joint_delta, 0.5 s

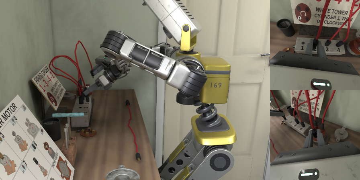R joints 63 81 -62 94 -45 46 -62, 518 -328 971, 58 68 -45, 79 -62 7, 14. L joints 116 -2 -115 103 -121 81 113, 490 -43 946, 80 10 -59, 5 -99 -9, 15. Torso joints 327. Base. Camera 178 1226 1351, 7 -95 -29, -100 -7 0

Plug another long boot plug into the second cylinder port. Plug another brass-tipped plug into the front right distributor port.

R485464464484606398441486 L465472457455414524597485 B500500500
